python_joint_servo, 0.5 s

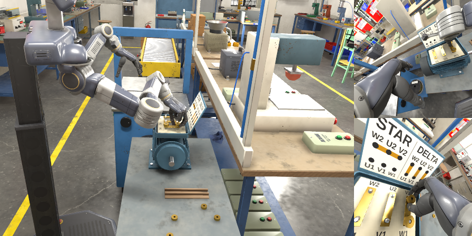R joints 30 69 -87 95 33 -99 95, 531 -146 995, 0 1 -100, 80 -59 -1, 21, tips 13 29 124, 24 65 125, 6 64 125, -10 43 56, -22 42 51. L joints -89 81 51 130 -85 -96 -35, 352 89 1182, 0 0 -100, -100 0 0, 96, tips 15 12 123, 21 -106 124, 4 -106 125, -13 -107 122, -28 -104 102. Torso joints 660. Base. Camera 10 -1350 1631, 36 83 -42, 93 -37 5
right.servo_j([0.526, 1.208, -1.515, 1.659, 0.574, -1.734, 1.666])
right.gripper.move(0.021)
right.move_thumb(0.013, 0.029, 0.124)
right.move_index(0.024, 0.065, 0.125)
right.move_middle(0.006, 0.064, 0.125)
right.move_ring(-0.010, 0.043, 0.056)
right.move_little(-0.022, 0.042, 0.051)
left.servo_j([-1.546, 1.418, 0.886, 2.269, -1.488, -1.682, -0.619])
left.gripper.move(0.096)
left.move_thumb(0.015, 0.012, 0.123)
left.move_index(0.021, -0.106, 0.124)
left.move_middle(0.004, -0.106, 0.125)
left.move_ring(-0.013, -0.107, 0.122)
left.move_little(-0.028, -0.104, 0.102)
torso.move(0.660)
base.move(0.000, 0.000, 0.000)

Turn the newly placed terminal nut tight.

right.servo_j([0.851, 1.329, -1.640, 1.730, 0.956, -1.012, 0.652])
right.gripper.move(0.027)
right.move_thumb(0.014, 0.026, 0.123)
right.move_index(0.024, 0.068, 0.125)
right.move_middle(0.006, 0.068, 0.124)
left.servo_j([-1.541, 1.425, 0.883, 2.266, -1.490, -1.684, -0.623])
torso.move(0.659)
